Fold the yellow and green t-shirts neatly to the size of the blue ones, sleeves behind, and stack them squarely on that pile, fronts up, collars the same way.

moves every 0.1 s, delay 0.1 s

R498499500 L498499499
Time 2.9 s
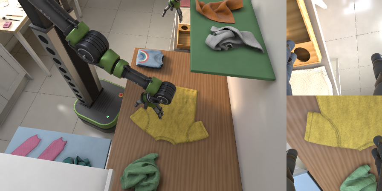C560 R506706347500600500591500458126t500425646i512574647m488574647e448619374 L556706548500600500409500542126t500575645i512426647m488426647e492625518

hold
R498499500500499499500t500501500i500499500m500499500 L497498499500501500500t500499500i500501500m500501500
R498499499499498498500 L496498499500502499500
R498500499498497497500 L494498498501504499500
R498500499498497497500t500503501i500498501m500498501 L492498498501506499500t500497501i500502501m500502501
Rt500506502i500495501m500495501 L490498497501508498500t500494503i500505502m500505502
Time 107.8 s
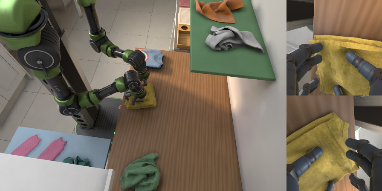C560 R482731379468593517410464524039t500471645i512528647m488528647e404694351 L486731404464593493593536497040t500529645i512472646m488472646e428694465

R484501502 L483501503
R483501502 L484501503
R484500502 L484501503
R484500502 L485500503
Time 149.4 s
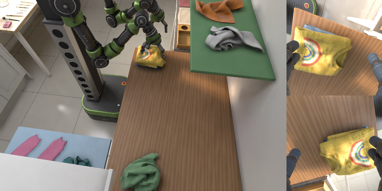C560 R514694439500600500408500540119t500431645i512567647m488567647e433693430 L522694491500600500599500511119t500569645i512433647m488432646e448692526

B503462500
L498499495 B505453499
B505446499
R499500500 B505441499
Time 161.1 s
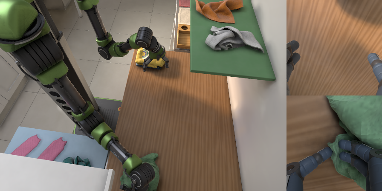C560 R494738251501600503529497596006t500490640i512513643m488513643e436688326 L518694413500600500599500511119t500569645i512433647m488432646e444692448

R499500504t500509497i500490498m500490498
R499501504t500508498i500490498
R500501504t500509497i500490497m500491497
Rt500510496i500489496m500490496
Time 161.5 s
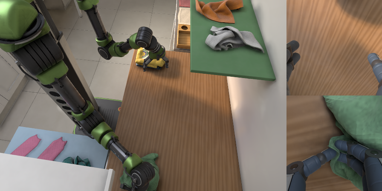C560 R494738251501600503529497596000t500495639i512509643m488508643e436688326 L518694413500600500599500511119t500569645i512433647m488432646e444692448

R500501504t500511496i500489496
R500502504m500489496
R500502504t500511495i500488495
R500502504t500512494m500488495
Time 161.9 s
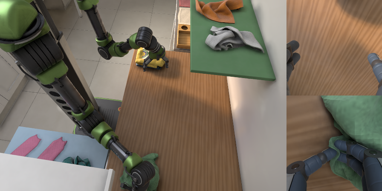C560 R495738252501600503529497596000t500495640i512508644m488508644e436688327 L518694413500600500599500511119t500569645i512433647m488432646e444692448

Ri500488495
Rm500488495
hold
Ri500488495
hold
Ri500487495
hold
Rt500513494
hold
Rm500488494
hold
Ri500487494m500487494
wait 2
R500502502
R500501502
R502498502500499500500 L499499500499500500500
R503495502 L500499499
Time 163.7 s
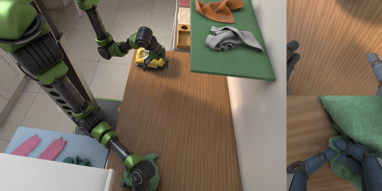C560 R495738253501600503529497596000t500495641i512507644m488507644e436688327 L518694413500600500599500511119t500569645i512433647m488432646e444692448

R506491502499498499500 L500499499498500500500
R507487502 L500499499498500499500i500499500
R509483502498498498500t500513493 L499498499497500499500
R510481503498498498500 L499498498497499499500
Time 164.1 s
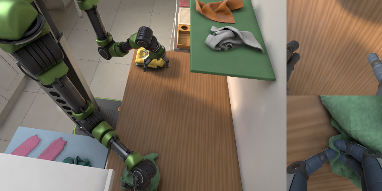C560 R496736253502600502527497596000t500496641i512508645m488507644e437688327 L518694412500600498599500511119t500569645i512433647m488432646e444692448

R512478503498497497500 L500498497496499499500
R513476504498496497500 L500498496496499500500t500501500
R515473506498496497500 L501498496496500500500
R516471508497495497500 L501497496495500499500m500499500
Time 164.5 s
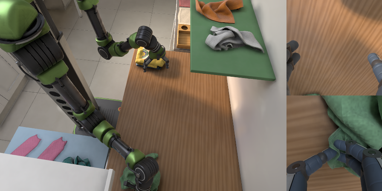C560 R500730254504600500524499597000t500496641i512508645m488507644e438688327 L518693411501600495599499512120t500569645i512432647m488432646e444692448

R518470510496495496500 L501497496495499499500
R519469512496494496500 L500497495494499499500
R521468514496494495500 L500497495494499499500
R521468515496494495500 L500497495494499499500i500499500
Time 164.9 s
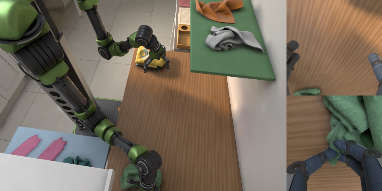C560 R506721256508600497519501598000t500496641i512508645m488507644e439687327 L519693409502599489599499512121t500570645i512432647m488431646e444692448

R521469516495494495500 L501497495494499499500
R521469518495493495500 L501497494494500499500
R521469519495493494500 L501497495494500499500
R520469520495493494500 L500497495494499499500t500501500m500499500
